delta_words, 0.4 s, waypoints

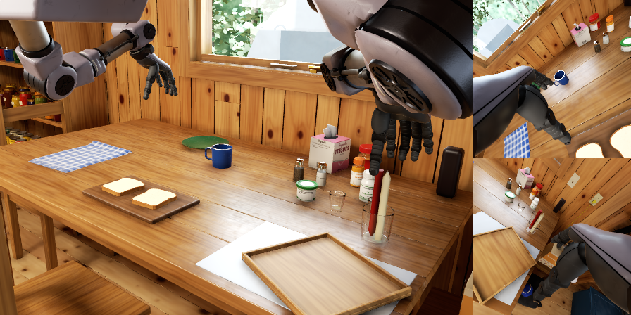R 266 223 707, 0 100 0, 61 0 80, 96, tips 15 -12 123, 26 105 124, 5 106 125, -16 106 122, -40 102 103. L -240 226 1369, 0 100 0, -61 0 -79, 96, tips 15 12 123, 26 -105 124, 5 -106 125, -16 -106 122, -40 -102 103. Base. Camera 548, 1 30 95, 100 -2 0

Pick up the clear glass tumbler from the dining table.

R left 3 down 1 away 2 tipaway 0 L left 3 up 1 away 2 tipaway 0 B498537523
